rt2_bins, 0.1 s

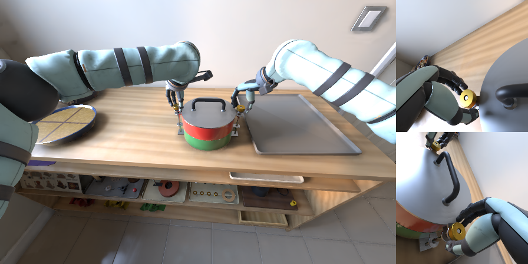R 643 -116 136, 0 0 -100, 76 65 0, 36, tips 12 15 104, 20 63 105, 5 63 106. L 642 117 137, 0 0 -100, -76 -65 0, 37, tips 13 -15 104, 20 -64 105, 5 -64 105. Base. Head 4 29. Camera 219 6 413, 72 6 -69, 7 -100 -2

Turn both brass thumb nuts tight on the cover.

0 128 128 129 128 128 126 173 128 128 128 128 128 128 128 128 128 128 127 128 128 128 126 192 128 124 128 128 132 128 128 132 128 128 128 128 128 128
